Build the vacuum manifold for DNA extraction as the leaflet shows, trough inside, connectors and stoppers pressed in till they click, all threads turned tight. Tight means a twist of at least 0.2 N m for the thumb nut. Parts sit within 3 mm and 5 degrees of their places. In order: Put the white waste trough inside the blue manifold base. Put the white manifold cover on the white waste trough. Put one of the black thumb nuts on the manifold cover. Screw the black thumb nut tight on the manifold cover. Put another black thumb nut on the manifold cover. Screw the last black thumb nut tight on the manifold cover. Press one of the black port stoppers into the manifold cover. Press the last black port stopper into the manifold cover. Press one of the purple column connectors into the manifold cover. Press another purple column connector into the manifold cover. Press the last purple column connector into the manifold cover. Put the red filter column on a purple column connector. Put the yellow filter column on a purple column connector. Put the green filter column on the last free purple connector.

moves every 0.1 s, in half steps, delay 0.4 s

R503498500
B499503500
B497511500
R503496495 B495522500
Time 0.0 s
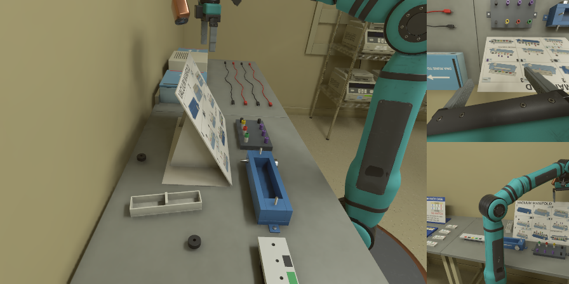C531 R499543473500600500523500403110

R505494493 B493533501
B491542501
B488550500
B487556500
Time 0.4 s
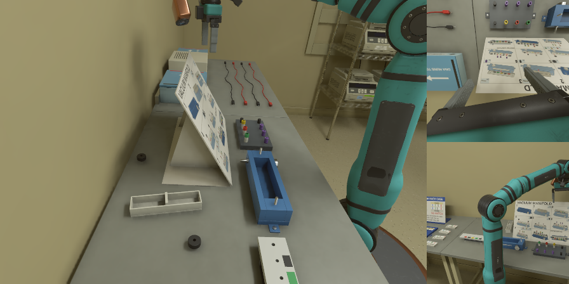C531 R500544471500600500523500403110

B486561501
B485564501
B485565501
B485564501
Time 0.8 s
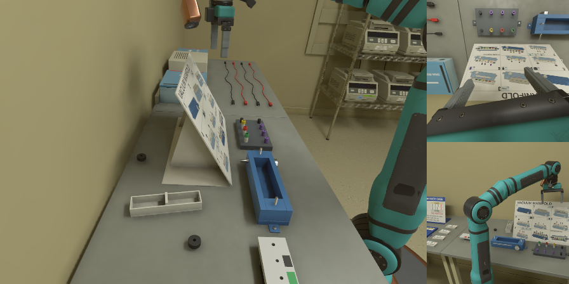C531 R509543453500600500524500403110

B486561501
B487556501
B488549501
B490541501
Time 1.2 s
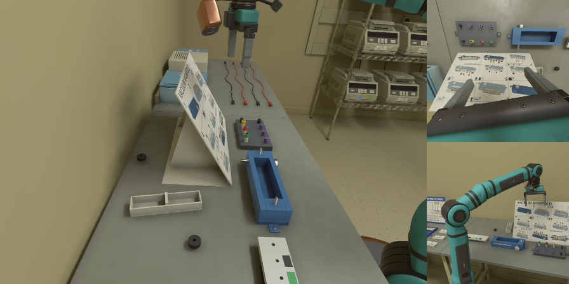C531 R523543424500600500524500403110

B493532500
B495522500
B498511500
hold
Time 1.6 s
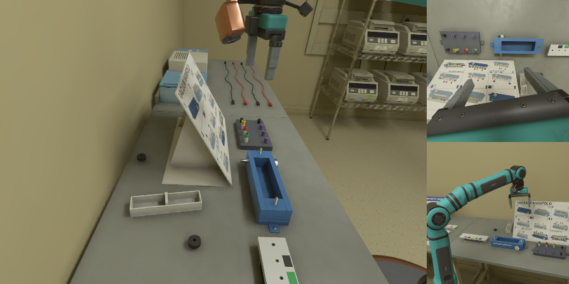C531 R532543405500600500524500403110

hold
hold
hold
hold
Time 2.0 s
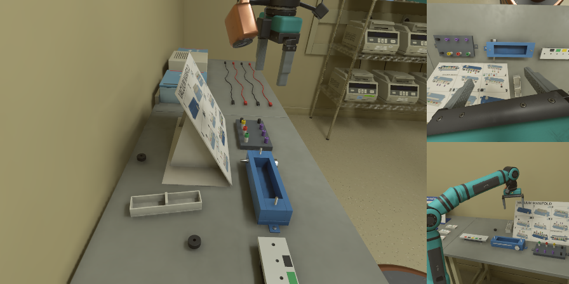C531 R536543398500600500524500403110

hold
R500502490502504501500
R496510482504510501500
R490522466508520503500
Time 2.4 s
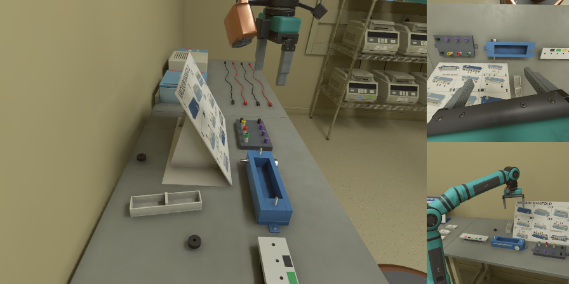C531 R536543398500600500524500403110

R483534451510530503460
R478544438514538505460
R476552429515542506460
R474554425516544509460
R474554423516546509461
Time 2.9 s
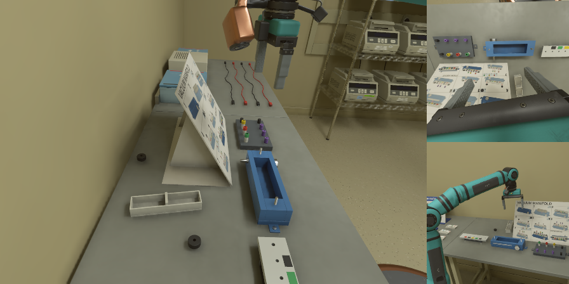C531 R534546395500600502517502402110

R473554424515546510500
R471556423515546510500
R473556424515544513500
R474556423517544514500
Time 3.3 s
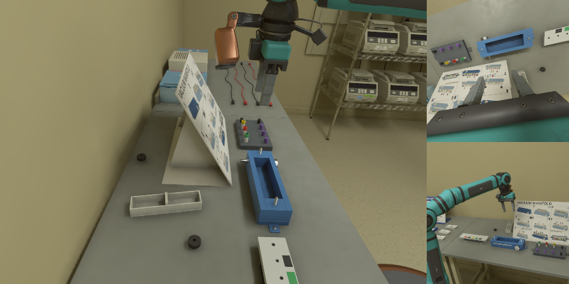C531 R530553385499599510496510401048

R474554423516544516500
R471554423516546516500
R471556423514546518500
R471556423514544518500
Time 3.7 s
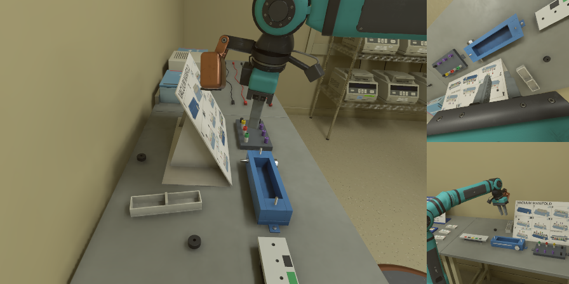C531 R526563373497598519470518406030

R472556426513544519500
R467554432512542521500
R453554452512542521500
R437554478512542521500
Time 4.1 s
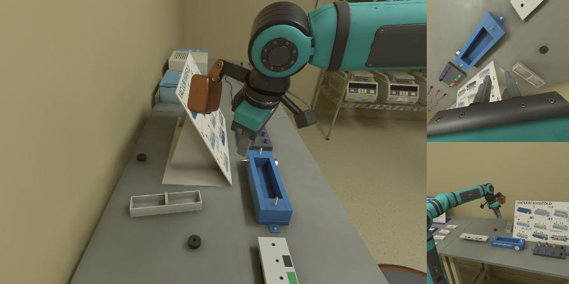C531 R521572361495595530445522419030

R415554509513542524500
R398556533513542524500
R388554551514540525500
R385554558514540525500
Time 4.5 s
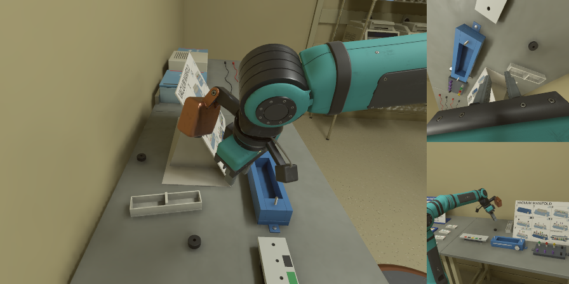C531 R515582350493592538425521437030

R390550559512536525500
R399546553512534525500
R420534541511526520500
R443524528507518515500
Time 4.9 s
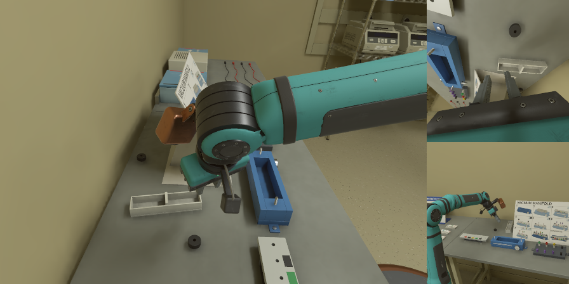C531 R497592354492588548409512461030

R468512517
R487504508502504504500
hold
hold
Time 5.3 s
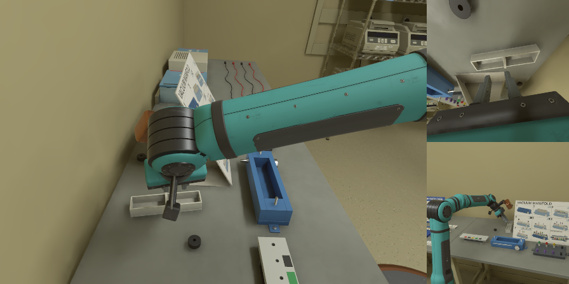C531 R482599362491584554403503478030

R503496500
hold
hold
hold
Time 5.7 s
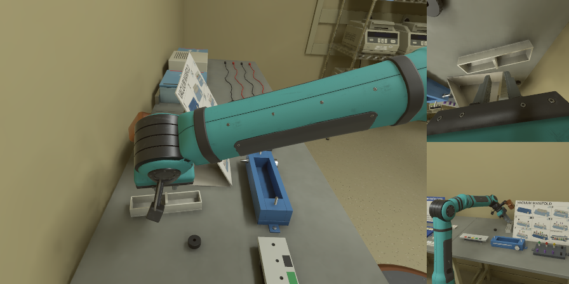C531 R478601364490583555402500482030

R504494498
R505492496
hold
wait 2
R507506497
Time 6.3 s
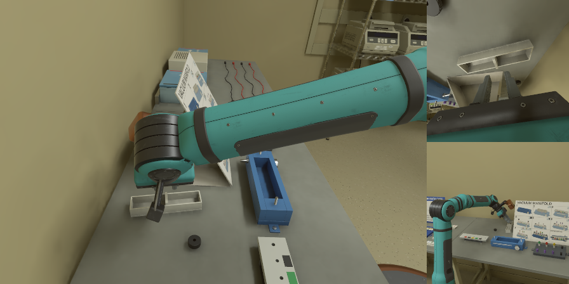C531 R478601364490583556402500482030

R511518495
R512534494
R509546494
R505544496
R504532498
